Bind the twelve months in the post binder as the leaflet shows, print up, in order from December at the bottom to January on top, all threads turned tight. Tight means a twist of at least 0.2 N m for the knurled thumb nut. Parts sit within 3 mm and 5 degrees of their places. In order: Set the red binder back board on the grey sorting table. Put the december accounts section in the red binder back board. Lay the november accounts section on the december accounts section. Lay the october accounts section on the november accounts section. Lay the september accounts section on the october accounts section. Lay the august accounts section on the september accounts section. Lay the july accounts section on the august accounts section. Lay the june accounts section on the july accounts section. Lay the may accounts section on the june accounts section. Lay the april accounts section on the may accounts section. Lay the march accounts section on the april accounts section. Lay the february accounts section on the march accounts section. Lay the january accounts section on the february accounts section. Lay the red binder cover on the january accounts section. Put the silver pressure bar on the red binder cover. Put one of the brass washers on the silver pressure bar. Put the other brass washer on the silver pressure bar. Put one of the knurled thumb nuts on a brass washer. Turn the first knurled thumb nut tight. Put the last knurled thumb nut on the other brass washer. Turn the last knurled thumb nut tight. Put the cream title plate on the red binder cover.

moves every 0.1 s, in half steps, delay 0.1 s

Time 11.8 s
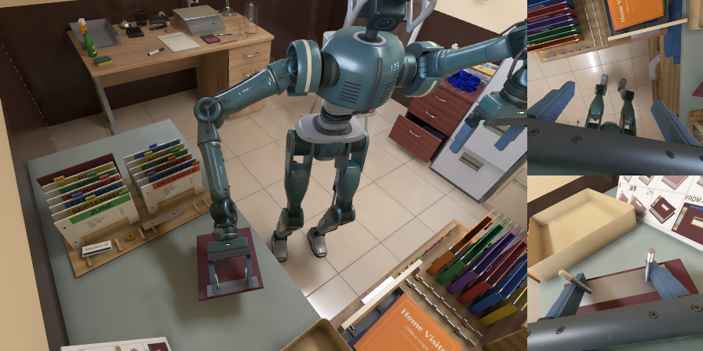C547 R493696329516542411401510487086e470636439 L632602376499600500401499484110e674562437

R366484540503560489500
R377486543505560488500
R388490546507562490500
R403496548510562491500
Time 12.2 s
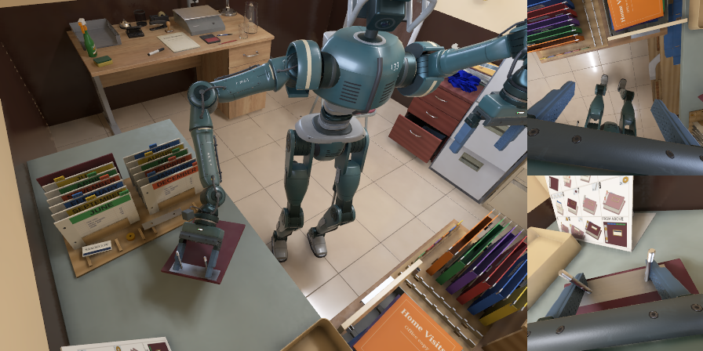C547 R466693338479543412407518531086e465626444 L632602376499600500401499484110e674562437

R417498551512560490500
R435500550510558491500
R449502546510554493500
R469506538511546495500
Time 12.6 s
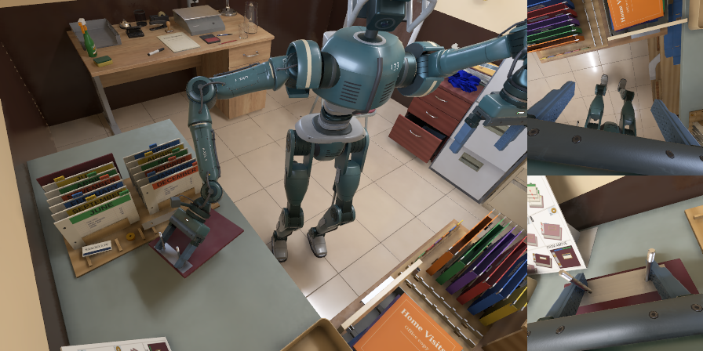C547 R448694348447551432431520569086e464623446 L632602376499600500401499484110e674562437

R480504531510536497500
R493502519506520498500
hold
R500498500
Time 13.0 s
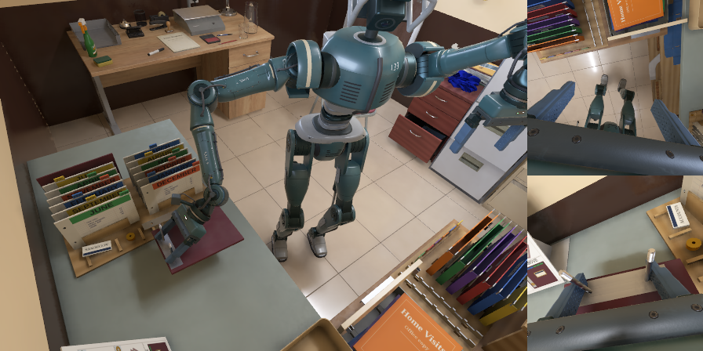C547 R445695354434554448447516583086e465624443 L632602376499600500401499484110e674562437

R500498500501500498500
hold
hold
R502498499501500496500 B500500501
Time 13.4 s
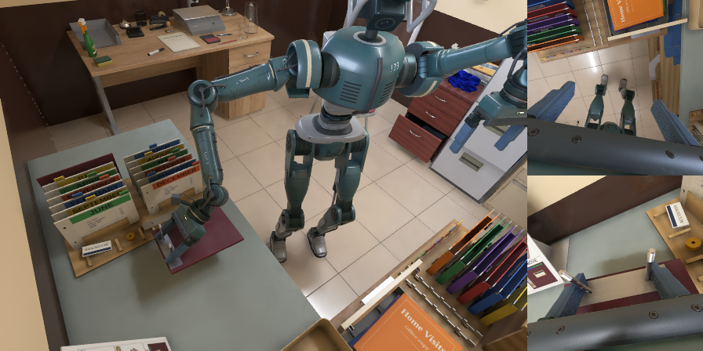C547 R444695354434554448447516584086e465624443 L632602376499600500401499484110e674562437

B500496510
B501491524
B502487532
B502489527
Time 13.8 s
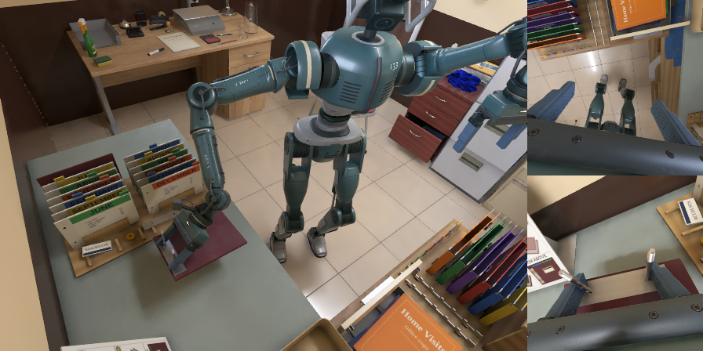C547 R449695346437555445444517581086e465624439 L635602378499600500402499479110e674562439

hold
hold
hold
hold
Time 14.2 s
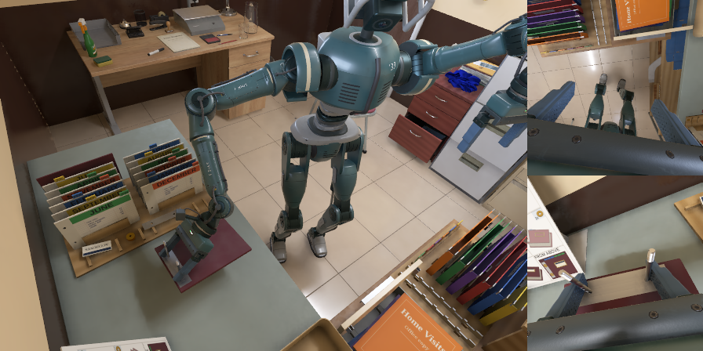C547 R452695341439555443441517579086e465624432 L637602379499600500403499476110e674562442

hold
hold
hold
R497500511504512499500
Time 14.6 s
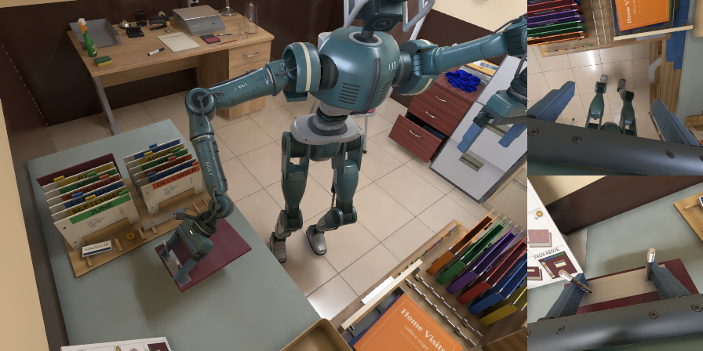C547 R452695341439555443441517579086e465624432 L637602379499600500403499476110e674562442

R492504523508526498500
R492508531510538499500
R494512537511546501500
R501516539511550503500
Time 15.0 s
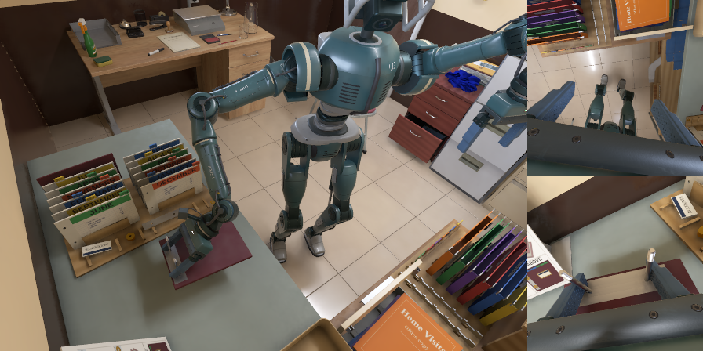C547 R450696346428557460459512590086e467626430 L637602379499600500403499476110e674562442

R507518540512552505500
R512518536512548505500
R513516532510542506500
R511514524508536506500
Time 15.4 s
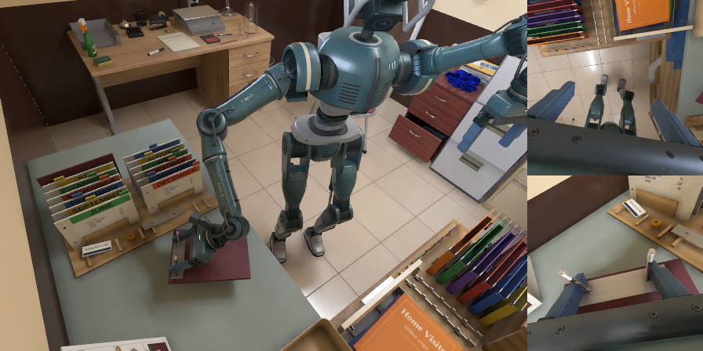C547 R451700353417555493493504600086e474634421 L637602379499600500403499476110e674562442

R511512516507530504500
R507512510505524503500
R504508507502518501500
R504504505
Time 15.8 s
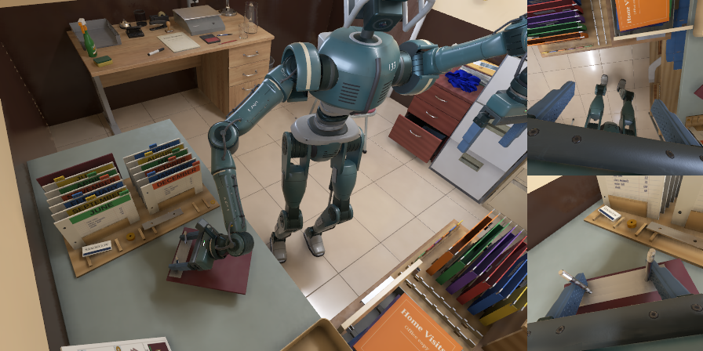C547 R452703357415550513515499599086e483640414 L637602379499600500403499476110e674562442

R502500501499502498500
hold
hold
R500516500
R499534502499502498500
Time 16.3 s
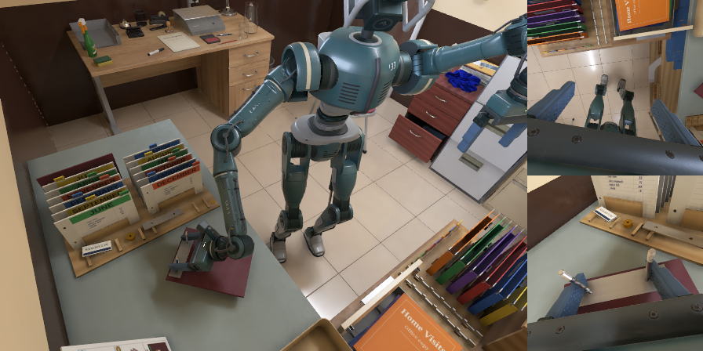C547 R453704357415550515517499599086e485641413 L637602379499600500403499476110e674562442

R497542503
R496540501499502496500
R499534502499502496500
R501526502
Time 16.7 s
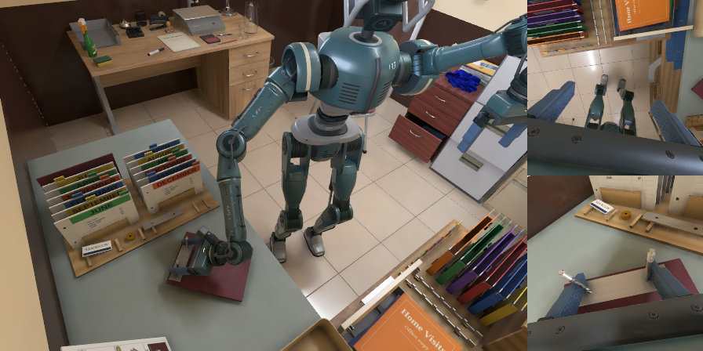C547 R452712357415550517519500598086e490645412 L637602379499600500403499476110e674562442

R501514502
hold
hold
hold
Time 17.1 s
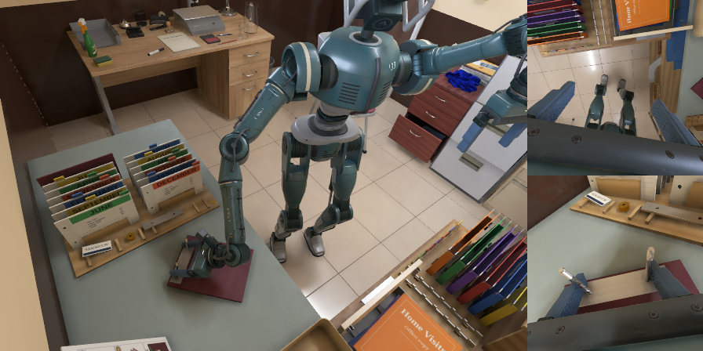C547 R452716358416552516519500598086e491647412 L637602379499600500403499476110e674562442

R502502499502500501500
R502506499
R502508499
R500510500
R502510499
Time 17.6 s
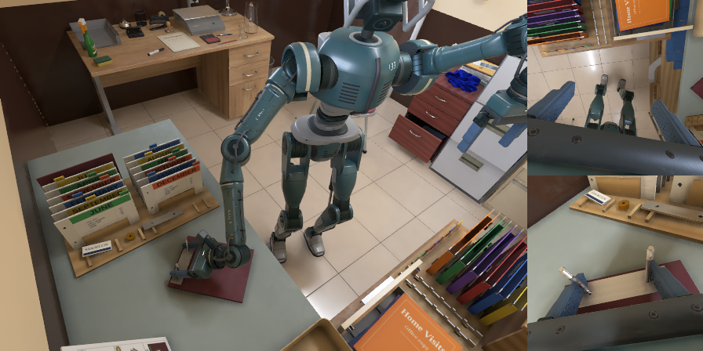C547 R452717357416551517519500598086e492648411 L637602379499600500403499476110e674562442

R502510499
R500498500501500498500
R502498499501500498500
hold
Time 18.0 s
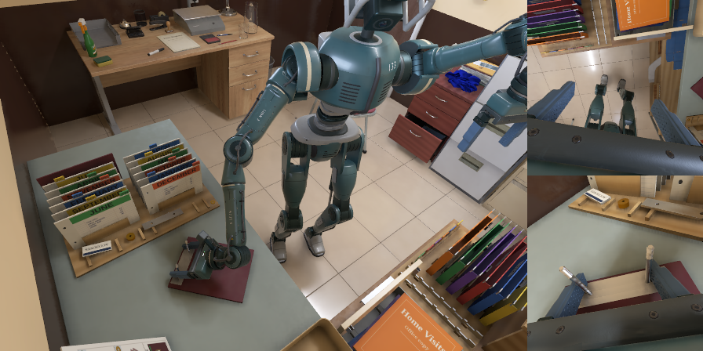C547 R452718357416552516520501598086e493649411 L637602379499600500403499476110e674562442

hold
hold
R500498500
R500498500503500503524
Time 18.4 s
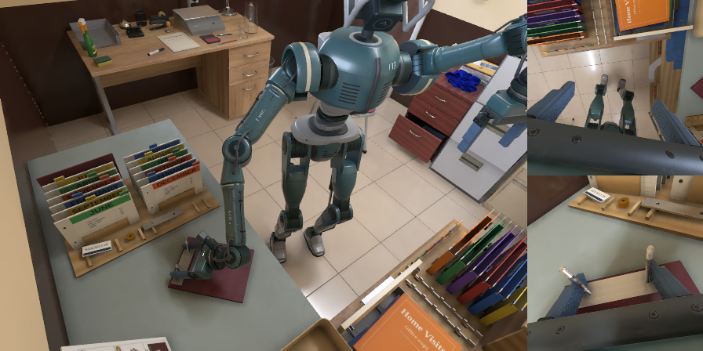C547 R452718357416552516519500598086e493648411 L637602379499600500403499476110e674562442

R501498502
hold
hold
hold
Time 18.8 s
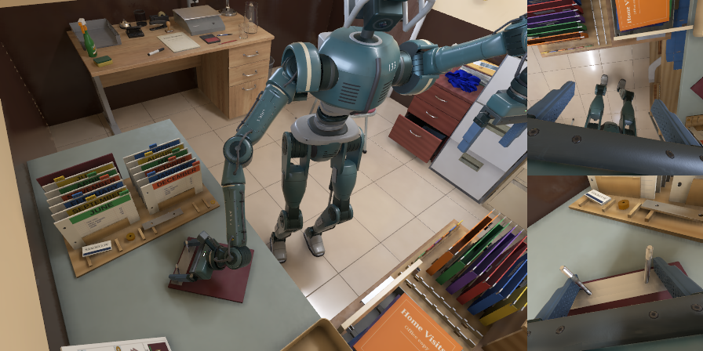C547 R452718357415550517519500598109e494649411 L637602379499600500403499476110e674562442

hold
R500498500
R500488500
R502472499
R508446498
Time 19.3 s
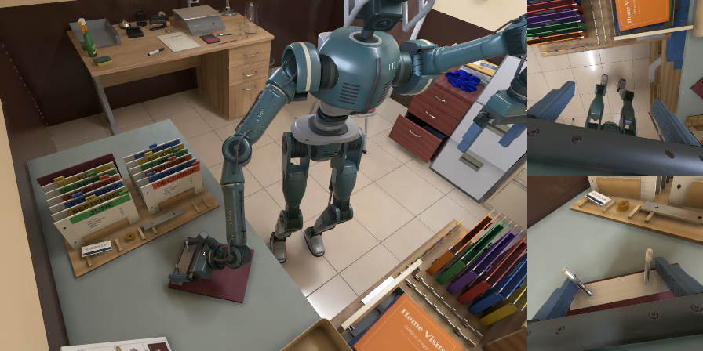C547 R452716358415550517519499598110e493648411 L637602379499600500403499476110e674562442

R515426496
R519414495
R521420494499498498500
R523440493502484493500
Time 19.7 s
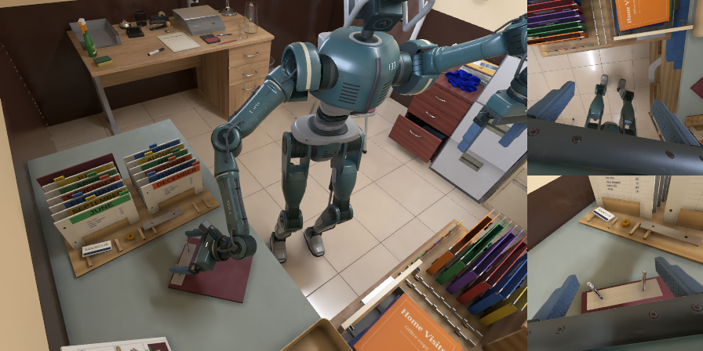C547 R455700357415551516519500598110e485641413 L637602379499600500403499476110e674562442

R531462491506470486460
R551466490509458479460
R574460491509450474460
R590452495509446473460
